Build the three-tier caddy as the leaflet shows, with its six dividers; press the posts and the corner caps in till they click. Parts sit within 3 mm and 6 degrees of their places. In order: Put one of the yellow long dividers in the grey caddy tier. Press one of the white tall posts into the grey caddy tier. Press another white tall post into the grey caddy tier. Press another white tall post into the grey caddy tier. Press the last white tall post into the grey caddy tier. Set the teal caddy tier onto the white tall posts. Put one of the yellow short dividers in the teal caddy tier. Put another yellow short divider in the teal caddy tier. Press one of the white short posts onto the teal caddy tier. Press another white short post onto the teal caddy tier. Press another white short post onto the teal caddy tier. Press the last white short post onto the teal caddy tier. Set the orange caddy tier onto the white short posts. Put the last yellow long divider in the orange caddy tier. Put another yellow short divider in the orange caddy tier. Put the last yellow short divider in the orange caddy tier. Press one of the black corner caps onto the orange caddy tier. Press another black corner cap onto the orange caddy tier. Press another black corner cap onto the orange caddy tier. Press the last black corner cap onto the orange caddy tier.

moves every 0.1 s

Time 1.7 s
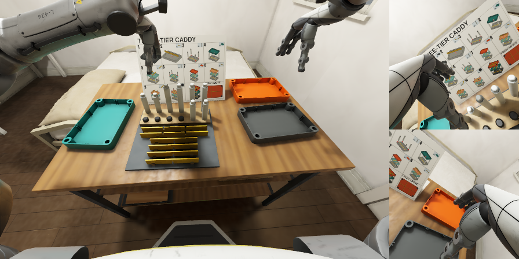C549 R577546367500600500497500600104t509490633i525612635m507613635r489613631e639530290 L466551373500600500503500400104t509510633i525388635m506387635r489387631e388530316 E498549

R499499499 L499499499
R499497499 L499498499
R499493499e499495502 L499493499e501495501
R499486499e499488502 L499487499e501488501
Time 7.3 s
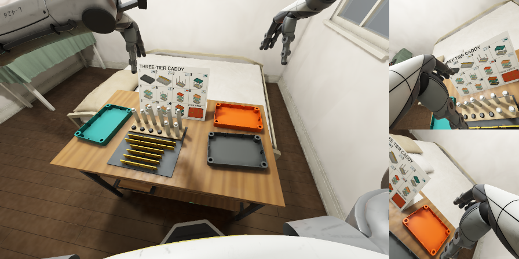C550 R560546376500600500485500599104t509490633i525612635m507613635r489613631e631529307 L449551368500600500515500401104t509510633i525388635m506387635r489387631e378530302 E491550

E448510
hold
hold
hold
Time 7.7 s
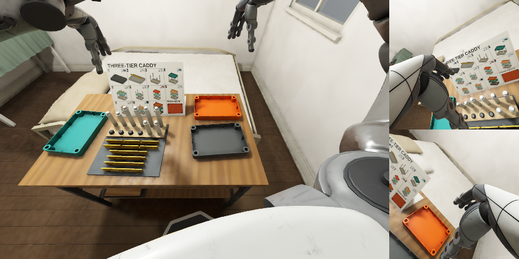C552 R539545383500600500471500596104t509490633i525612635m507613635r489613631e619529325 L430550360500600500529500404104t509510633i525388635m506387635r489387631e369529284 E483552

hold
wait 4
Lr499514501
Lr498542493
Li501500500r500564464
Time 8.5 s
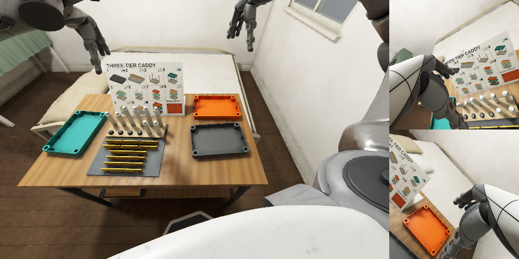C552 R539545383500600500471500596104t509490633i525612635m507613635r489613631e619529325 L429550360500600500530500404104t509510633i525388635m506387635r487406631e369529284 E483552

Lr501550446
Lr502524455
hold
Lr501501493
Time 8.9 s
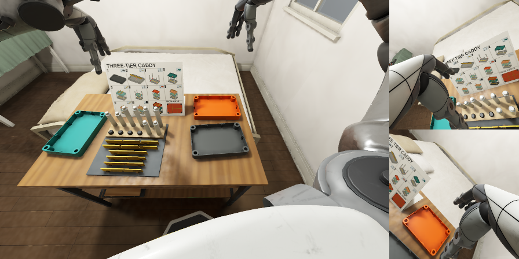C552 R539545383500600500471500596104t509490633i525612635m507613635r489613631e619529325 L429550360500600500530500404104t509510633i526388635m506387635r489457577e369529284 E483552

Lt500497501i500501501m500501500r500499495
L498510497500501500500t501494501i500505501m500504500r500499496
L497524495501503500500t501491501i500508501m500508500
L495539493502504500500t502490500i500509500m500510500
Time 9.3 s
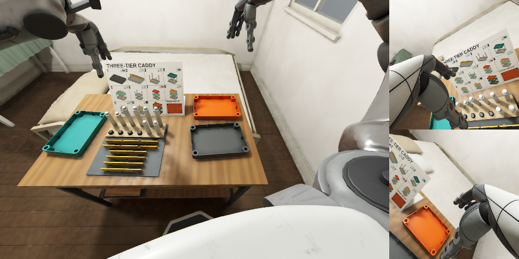C552 R539545383500600500471500596104t509490633i525612635m507613635r489613631e619529325 L429555359500600500528500404093t510504634i525396637m506392635r489456572e367532283 E483552

L494547492502505500500t502491499m500510500
L494551491502506500500t501491500m500510500
L494553491502506500500t501491500i500503499m500511500
L494553491502505500500t502490500i500507499m500511500
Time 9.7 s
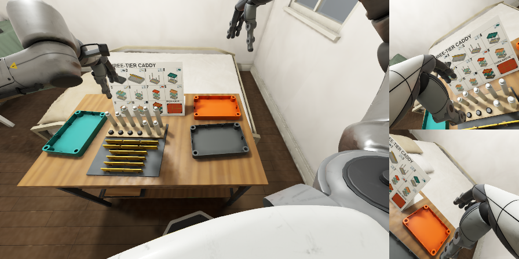C552 R539545383500600500471500596104t509490633i525612635m507613635r489613631e619529325 L427575357499600503520503402073t512492634i526401636m506405635r489456572e362546277 E483552

L494552492501505500500t502490500i500509500m500511500e491531484
L494552492501505500500t502490500i500510500m500511500e492530483
L494552492502506500500t501491500i500510500m500511500e493533481
L494552491502506500500t501491500i500511500m500511500e494534480
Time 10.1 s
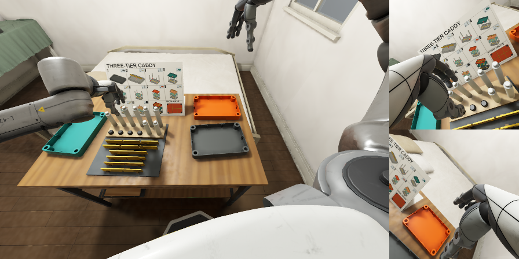C552 R539545383500600500471500596104t509490633i525612635m507613635r489613631e619529325 L424597354499600505513505401047t514480634i526413636m506420635r489456572e358559270 E483552

L494552491502505500500t501491500i500511500m500510500e496532481
L494553491502505500500t501491500i500511500m500510500e497533480
L495553492502506500500t501491500i500511500m500505500e498532480
L494553492502506500500t501495500m500505500e500531480
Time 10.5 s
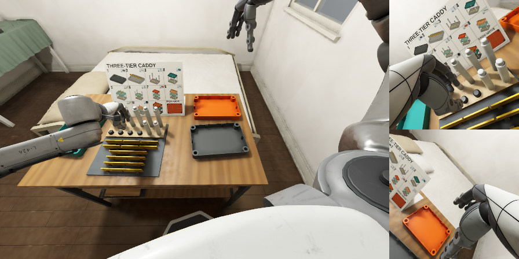C552 R539545383500600500471500596104t509490633i525612635m507613635r489613631e619529325 L422619351499600507504507400023t515469634i526427636m506432635r489456572e357572261 E483552

L494552492502505500500i500506500e501529481
L495546493502504500500t500501500i500502500m500501500e502526483
L496537494502503499500t501489497i499506498m500505498r500500498e503522487
L498522496t500499500i500502500m500501500r501500500
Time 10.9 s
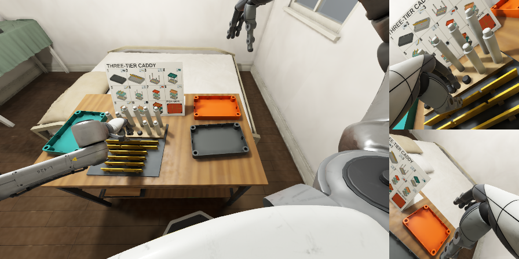C552 R539545383500600500471500596104t509490633i525612635m507613635r489613631e619529326 L420638349500600510498510400014t516465634i525434635m506435635r489456571e358582255 E483552

L499509497501501500500t500498500i500502500m500501500r501500500
L500501499t500491497i499506498m500505498r500500498
Lt500501501i501500500m500499500r499500500
Li501498501
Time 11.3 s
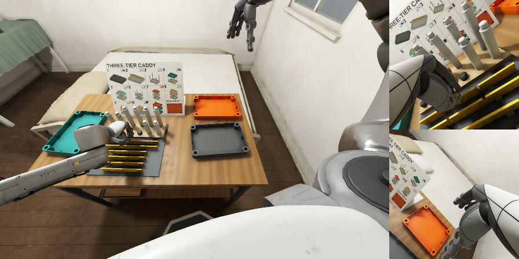C552 R539545383500600500471500596104t509490633i525612635m507613635r489613631e619529326 L420641348500599510497510401003t517458632i525439634m506439634r489456570e358584253 E483552

hold
hold
L500498499
hold
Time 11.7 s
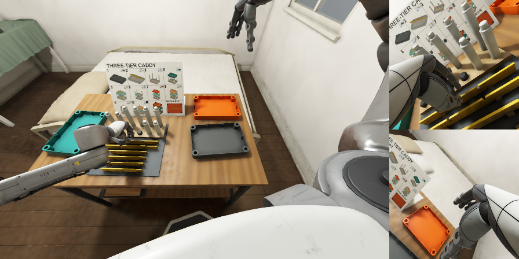C552 R539545383500600500471500596104t509490633i525612635m507613635r489613631e619529326 L420641348500599510497510401012t516464634i526435636m506435635r489456571e358584253 E483552

hold
hold
L500504499
L500510498
L500514498
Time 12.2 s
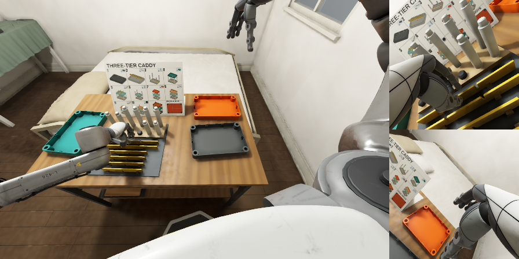C552 R539545383500600500471500596104t509490633i525612635m507613635r489613631e619529326 L420644348500599510497510401012t516464634i526435636m506435635r489456571e358585253 E483552

L500512499
L500507499
hold
hold
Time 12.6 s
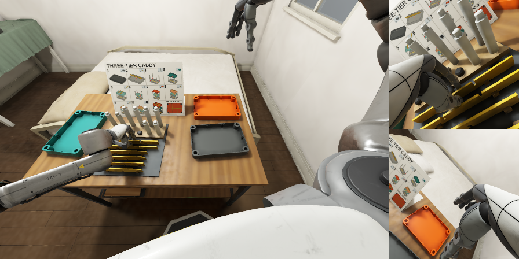C552 R539545383500600500471500596104t509490633i525612635m507613635r489613631e619529326 L420646348500599510497510401012t516464634i526435636m506435635r489456571e359588252 E483552

hold
L500501499t501496500i500505500m500503501
L500502499t501494500i500506500m500504500
L500502499i499507500m500505500
L500501500t501495500i499507500m500505500
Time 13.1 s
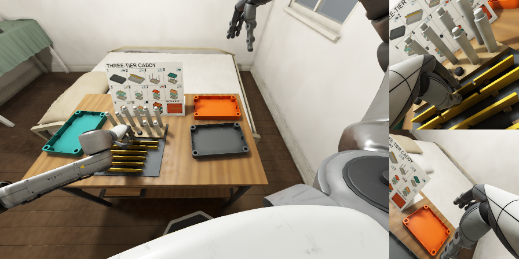C552 R539545383500600500471500596104t509490633i525612635m507613635r489613631e619529326 L420647348500599510497510401003t517459635i526440636m506439635r489456571e359588252 E483552

Lt501495500i500502499m500505500
L500500499t500500499m500503500
Lt501491496i499507497m500503497r500500499
Lt502482493i497512496m500507495r500500497
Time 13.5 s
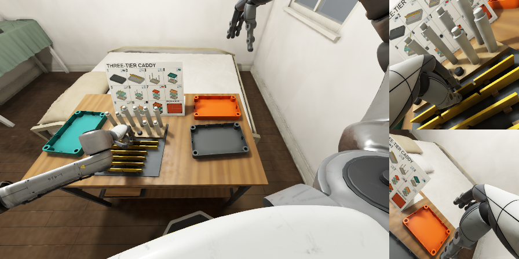C552 R539545383500600500471500596104t509490633i525612635m507613635r489613631e619529326 L420647348500599510497510401001t517458634i526441636m507441636r489456571e359588252 E483552

Lt503476490i496515495m499510494
Lt502477491r500500497
Lr500504499
Li497511496
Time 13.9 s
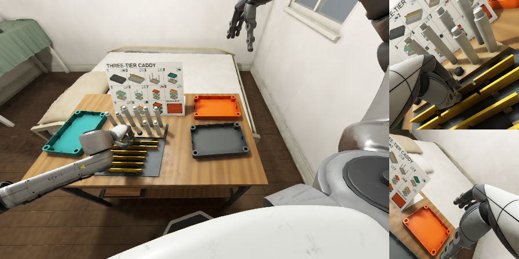C552 R539545383500600500471500596104t509490633i525612635m507613635r489613631e619529326 L420647348500599510497510401000t517457634i526442636m506442635r489457567e359588252 E483552

hold
Lr500502501
Lr500502502
Li497512495
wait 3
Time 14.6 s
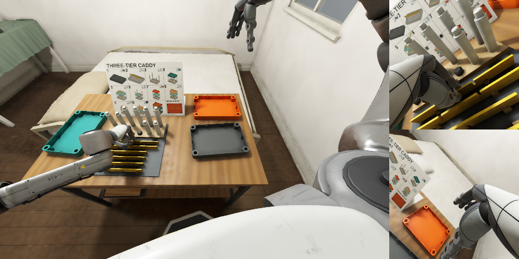C552 R539545383500600500471500596104t509490633i525612635m507613635r489613631e619529326 L420647348500599510497510401000t517457634i526442636m506442635r489462569e359588252 E483552

hold
L500489499
L500477499
L500466499e493477507
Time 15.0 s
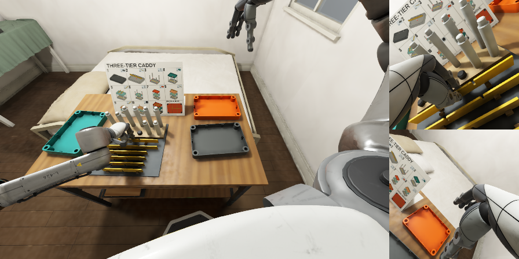C552 R539545383500600500471500596104t509490633i525612635m507613635r489613631e619529326 L420642348500599510497510401000t517457634i526442636m506442635r489462569e359586253 E483552

L500461499
L504454499
L511451499
L528460501
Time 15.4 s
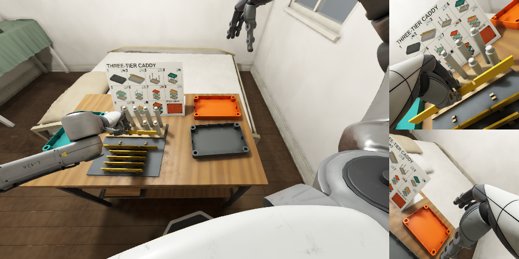C552 R539545383500600500471500596104t509490633i525612635m507613635r489613631e619529326 L423623348500599511497511401000t517457634i526442636m506442635r489462569e356576256 E483552

L545475502499499500500e518499539
L556491502e528512545
L558500502500499500500e535519545
L558505502500499500500e539522543
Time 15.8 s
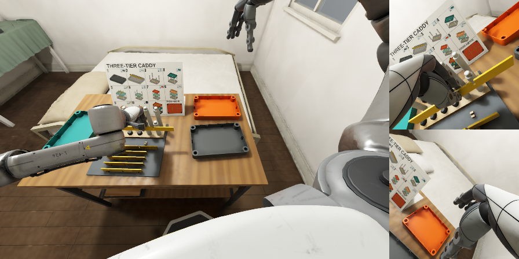C552 R539546383500600500471500596104t509490633i525612635m507613635r489613631e619529325 L446621349500599510499510401000t517457634i526442636m506442635r489462569e366579272 E483552

L557506501500499500500e542520541
L558506501500499500500e545518539
L558506502500499500500e548517536
L557506502500499500500e550515533
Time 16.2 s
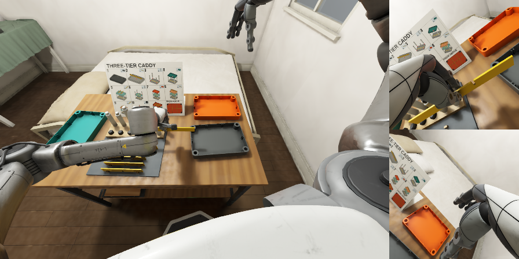C552 R539545383500600500471500596104t509490633i525612635m507613635r489613631e619529325 L470623350500600509501509400000t517457634i526442636m506442635r489462569e384587288 E483552

L557506501500499500500e551514529
L557506501500499500500e552511526
L557505501501499500500e553509523
L556506501501499500500e554507520
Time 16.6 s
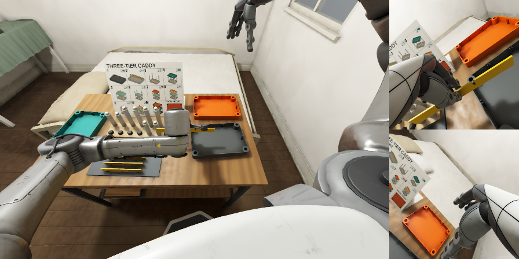C552 R538545383500600500471500596104t509490633i525612635m507613635r489613631e618529325 L493627351499600509502509400000t517457634i526442636m506442635r489462569e406592300 E483552

L556506501501499500500e555506517
L556506501500499499500e555503514
L556507501500499499500e555502510
L555510502501499499500e555502506
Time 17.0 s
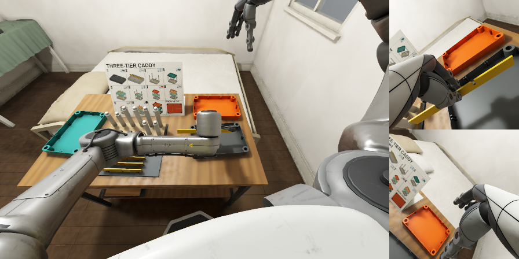C552 R538545383500600500471500596104t509490633i525612635m507613635r489613631e618529325 L517630352499600509504509400000t517457634i526442636m506442635r489462569e428593305 E483552

L551515501501499500500e550497506
L537519500e534491506
L520520500e518489506
L507513500e506493503
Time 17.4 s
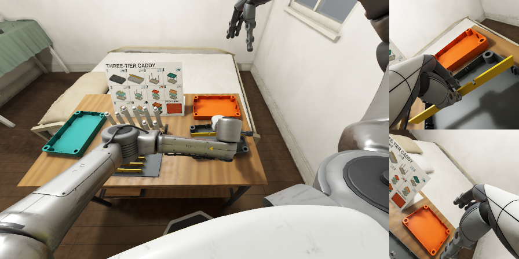C552 R538545383500600500471500596104t509490633i525612635m507613635r489613631e617528326 L530638353498600509505509401000t517457634i526442636m506442635r489462569e443591308 E483552

L500505499e501498501
Le499499500
L499499499500500499500
hold
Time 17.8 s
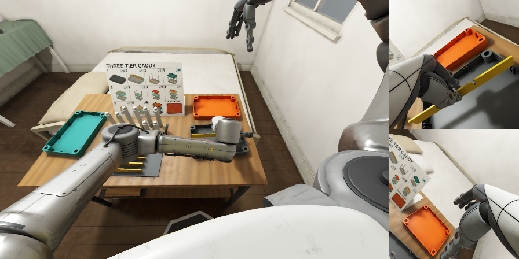C552 R538546383500600500471500596104t509490633i525612635m507613635r489613631e618529326 L530638353499600509505509401000t517457634i526442636m506442635r489462569e444590308 E483552

L499500500500499499500
L498502501499498497500e498499501
L497505503498498496500e496497502
L497507502498499497500e497495503
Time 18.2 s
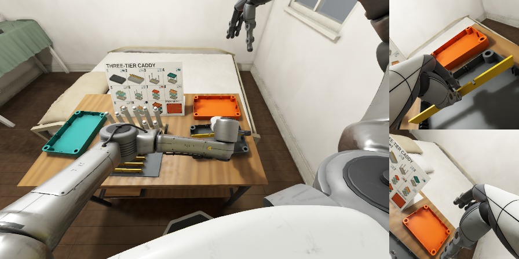C552 R538545383500600500471500596104t509490633i525612635m507613635r489613631e618529326 L530640354503600507508507401000t517457634i526442636m506442635r489462569e443590308 E483552

L499507500e499494503
L500504497
L500502496
L500501495
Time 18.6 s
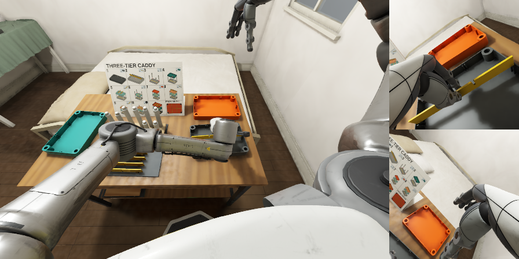C552 R538545383500600500471500596104t509490633i525612635m507613635r489613631e618529326 L530642353503600507508507401000t517457634i526442636m506442635r489462569e442589309 E483552

L499501497
L499501500
L499501502
L500500500
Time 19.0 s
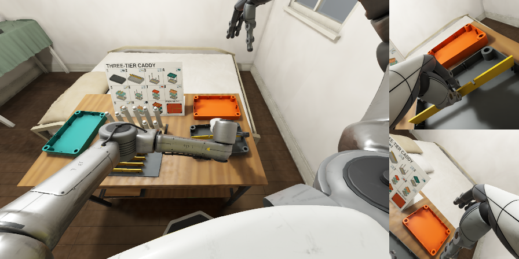C552 R538545383500600500471500596104t509490633i525612635m507613635r489613631e618529326 L530643354503600507508507400000t517457634i526442636m506442635r489462569e442589309 E483552

L500500498
L500500497
L499501498
L499500499
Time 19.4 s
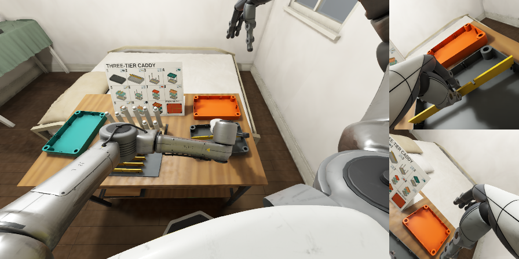C552 R538545383500600500471500596104t509490633i525612635m507613635r489613631e618529326 L530644353503600507508507401000t517457634i526442636m506442635r489462569e442589308 E483552

hold
hold
L500504499e502497501
L500509499e502495502
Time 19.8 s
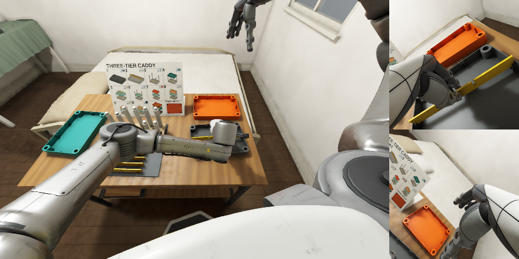C552 R538545383500600500471500596104t509490633i525612635m507613635r489613631e618529326 L530645353503600507507507400000t517457634i526442636m506442635r489462569e442589309 E483552

L499511499e502495502
L499511499e502496502
L499506499e503497502
hold
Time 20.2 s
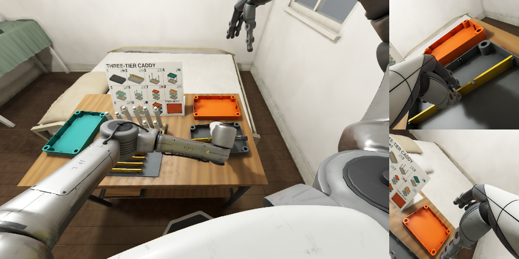C552 R538545383500600500471500596104t509490633i525612635m507613635r489613631e618529326 L530649354503600507508507401000t517457634i526442636m506442635r489462569e443587310 E483552

hold
hold
R513499491500503500500 Lt502489496i499506498m500505498r500501501
R527498482500506500500 Lt500499500i500501500m500501500r500501500
R540498475500508500500 L500500498t500501500i500499500m500499500r500500499
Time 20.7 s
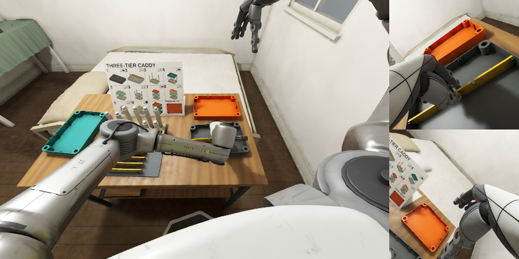C552 R544545380500600500475500597104t509490633i525612635m507613635r489613631e623527320 L530649353503600507507507400000t517458634i526442637m506441635r489463570e443587309 E483552

R545498472500509500500 L500498498r500499499
R547499471500510500500 L499486499t500500499i499499500m500499500
R547498471500510500500 L495472500500501500500t500501500i499499500m500499500
R547498470500510499500 L479467504500506500500t499504500i500495500m500495500e474479508
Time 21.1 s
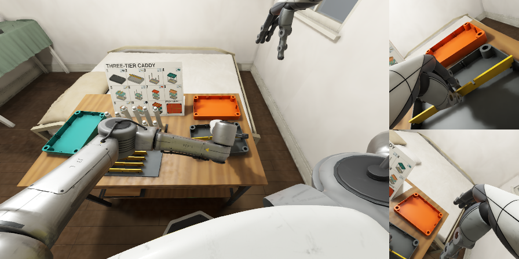C552 R562545369499600501488499599104t509490633i525612635m507613635r489613631e635520298 L529643353503600507507507400003t517459634i526440637m506440635r489462569e441585310 E483552

R546498471499510499500 L462470509499511500500t499509500i500491499m500491500r500497501e454475507
R538498475499508500500 L451474513499514501500t498511500i500489499m500489500r500496502e443475503
R530499481500507500500 L449477514499515501500t498511500i500489499m501488500r500496502e442474499
R518499488 L450478514498516501500i500492500e443472495
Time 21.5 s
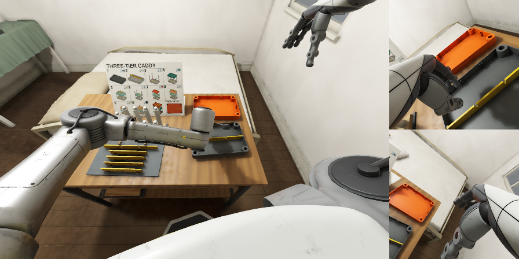C552 R579545360500600501500499600104t509490633i525612635m506613635r489613631e638505271 L512632359503600506489506401026t515470634i525428635m506428635r489458571e420575313 E483552

L450478513498516501500i500496500m501497500e445470491
L450478513499515501500e448469488
L450478513499515500500t500501500r500499500
L450477513498515500500
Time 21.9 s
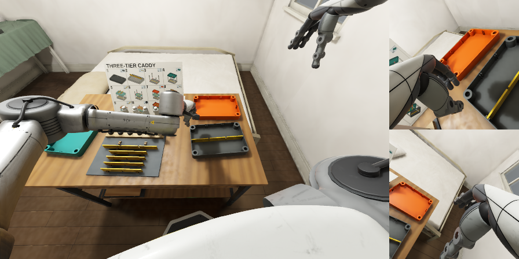C552 R581545359500600500501500600104t509490633i525612635m506613635r489613631e638504267 L492624364503600503467504406033t515474634i526424635m507425635r489457571e399563307 E483552

L449477513498516501500
R500499498 L449478512499516501500
L449478512499515501500e470459483
L450478513499515501500
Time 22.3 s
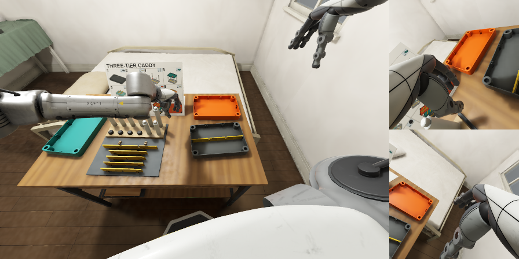C552 R581545359500600500501500600104t509490633i525612635m506613635r489613631e638503267 L472615369502600501447502415033t514474634i526424635m507425635r489456571e383548300 E483552

L451478513499515501500
L458483511499513501500
L467488508500510501500
L481494504
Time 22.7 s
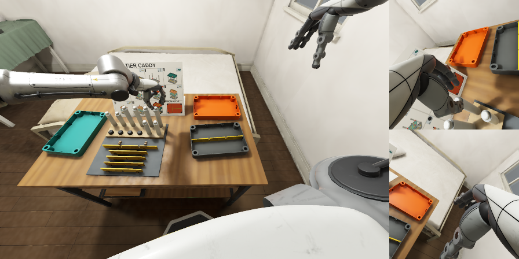C552 R581545359500600500501500600104t509490633i525612635m506613635r489613631e638503267 L455608374501600500432501427033t514474634i526424635m507425635r489456571e378535294 E483552

L493497500500502500500
hold
hold
hold
hold
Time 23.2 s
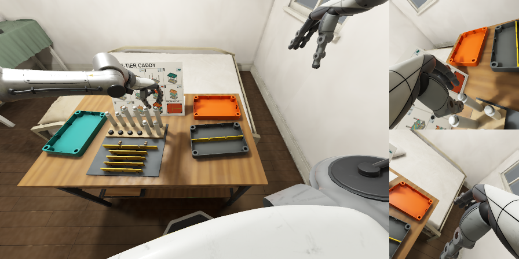C552 R581545359500600500501500600104t509490633i525612635m506613635r489613631e638503267 L453608375501600500430501428033t514474634i526424635m507425635r489456571e377534294 E483552

R499498498 L499500498
R499498497
L498500498
hold
R499499498
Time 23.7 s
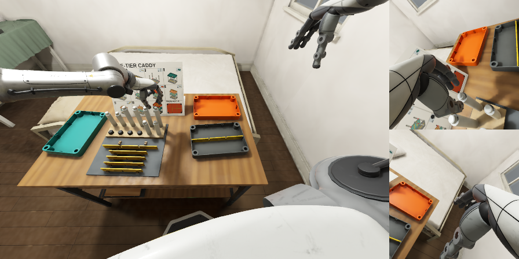C552 R581545358500600500501500600104t509490633i525612635m506613635r489613631e638503267 L453608375501600500431501428033t514474634i526424635m507425635r489456571e377534294 E483552

hold
L500504499500500501500
L500514500
L500525500
L500533500e505519506
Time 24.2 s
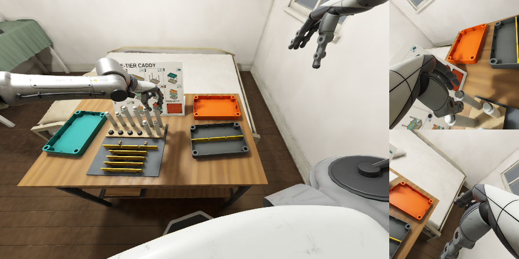C552 R581545358500600500501500600104t509490633i525612635m506613635r489613631e638503267 L453614375500600500431500428033t514474634i526424635m507425635r489456571e378538295 E483552

L500533499e504520505
L499527499500500500500
L500517498
L500509498
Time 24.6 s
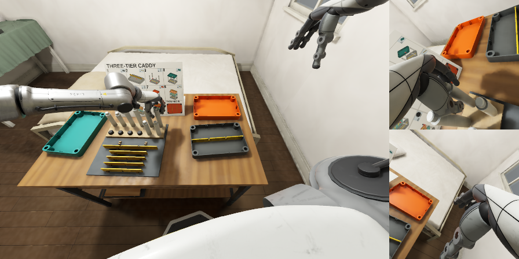C552 R581545358500600500501500600104t509490633i525612635m506613635r489613631e638503267 L453626375500600499430500428033t514474634i526424635m507425635r489456571e379545296 E483552

hold
hold
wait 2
Lt501494500i499506500m499506500
Lt503480499i500510500m499511499
